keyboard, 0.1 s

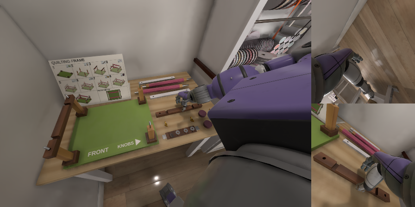R 157 505 412, 0 100 0, -26 0 97, 51, tips 15 14 125, 24 80 126, 7 79 126, -10 40 66. L -10 840 -448, 92 40 -7, 33 -64 69, 96, tips 15 12 123, 21 -106 124, 4 -106 125, -13 -107 122. Base. Head -40 50. Camera 1323, 0 76 65, 100 0 0

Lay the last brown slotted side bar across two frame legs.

R> f8 s1 x10 thumb 0 1 0 index 0 -1 0 middle 0 -1 0
